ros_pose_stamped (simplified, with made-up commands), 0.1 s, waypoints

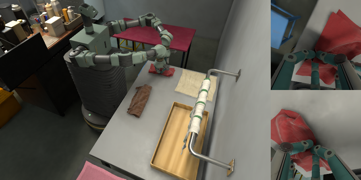R 557 101 808, 0 14 -99, -87 -49 -7, 15, tips 0 -16 144, -10 -4 141, -17 10 143. L 554 207 809, 0 -14 -99, 87 -49 7, 3, tips 0 9 145, 10 -5 143, -7 -6 145. Base. Camera 860 -952 1769, -31 61 -73, 91 41 -4
right_pose: {position: {x: 0.5569, y: 0.1011, z: 0.8079}, orientation: {x: -0.864, y: 0.499, z: 0.035, w: 0.061}}
right_gripper: {position: 0.0150}
right_thumb: {thumb_x: 0.0000, thumb_y: -0.0157, thumb_z: 0.1441}
right_index: {index_x: -0.0103, index_y: -0.0044, index_z: 0.1406}
right_middle: {middle_x: -0.0171, middle_y: 0.0099, middle_z: 0.1431}
left_pose: {position: {x: 0.5538, y: 0.2071, z: 0.8095}, orientation: {x: 0.862, y: 0.501, z: -0.036, w: 0.060}}
left_gripper: {position: 0.0030}
left_thumb: {thumb_x: 0.0000, thumb_y: 0.0087, thumb_z: 0.1452}
left_index: {index_x: 0.0096, index_y: -0.0046, index_z: 0.1429}
left_middle: {middle_x: -0.0067, middle_y: -0.0063, middle_z: 0.1445}
base: {forward: 0.0000, left: 0.0000, turn_left: 0.000}

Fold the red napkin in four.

right_pose: {position: {x: 0.5554, y: 0.1002, z: 0.8205}, orientation: {x: -0.864, y: 0.499, z: 0.032, w: 0.055}}
right_gripper: {position: 0.0127}
right_thumb: {thumb_x: 0.0000, thumb_y: -0.0120, thumb_z: 0.1428}
right_index: {index_x: -0.0113, index_y: -0.0068, index_z: 0.1392}
right_middle: {middle_x: -0.0131, middle_y: 0.0079, middle_z: 0.1420}
left_pose: {position: {x: 0.5535, y: 0.2097, z: 0.8219}, orientation: {x: 0.863, y: 0.501, z: -0.032, w: 0.056}}
left_gripper: {position: 0.0000}
left_thumb: {thumb_x: 0.0000, thumb_y: 0.0018, thumb_z: 0.1417}
left_index: {index_x: 0.0036, index_y: -0.0021, index_z: 0.1400}
left_middle: {middle_x: 0.0010, middle_y: 0.0003, middle_z: 0.1395}
base: {forward: 0.0005, left: 0.0000, turn_left: 0.000}
